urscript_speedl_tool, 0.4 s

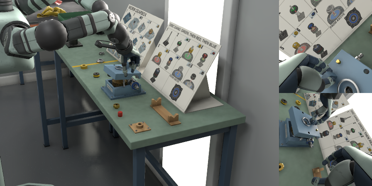R -36 524 1337, 0 100 -1, 51 0 86, 20, tips 13 16 105, 13 62 105, 5 37 62, -9 34 55. L -52 571 1554, -16 97 -19, -88 -23 -42, 8, tips 13 -31 104, 20 -52 105, 5 -51 105, -8 -36 47. Base. Camera 695, 0 42 91, 100 -1 0

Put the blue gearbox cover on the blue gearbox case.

speedl(in_tool([0.000, 0.000, 0.000, 0.00, 0.00, 0.00]), a=5) # right
rq_move(190) # right
set_thumb([0.000, 0.000, 0.000]) # right
set_index([0.000, 0.000, 0.000]) # right
set_middle([0.000, 0.000, 0.000]) # right
set_ring([0.000, 0.000, 0.000]) # right
speedl(in_tool([0.006, -0.004, 0.001, 0.00, -0.01, 0.00]), a=5) # left
rq_move(255) # left
set_thumb([0.000, 0.000, 0.000]) # left
set_index([0.000, 0.000, 0.000]) # left
set_middle([0.000, 0.000, 0.000]) # left
set_ring([0.000, 0.000, 0.000]) # left
set_base([0.000, 0.000, 0.000])
